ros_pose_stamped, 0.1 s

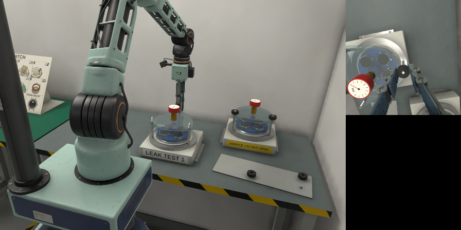R 535 -63 1007, 0 0 -100, 100 6 0, 28. Base. Camera -475 -323 1437, 87 25 -41, 29 -96 3
pose: {position: {x: 0.5349, y: -0.0631, z: 1.0067}, orientation: {x: -0.685, y: -0.729, z: -0.001, w: 0.000}}
gripper: {position: 0.0284}
base: {forward: 0.0000, left: 0.0000, turn_left: 0.000}

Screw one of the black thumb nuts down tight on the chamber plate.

pose: {position: {x: 0.5346, y: -0.0631, z: 1.0067}, orientation: {x: -0.834, y: -0.552, z: -0.001, w: 0.000}}
gripper: {position: 0.0180}
base: {forward: -0.0001, left: -0.0001, turn_left: 0.000}
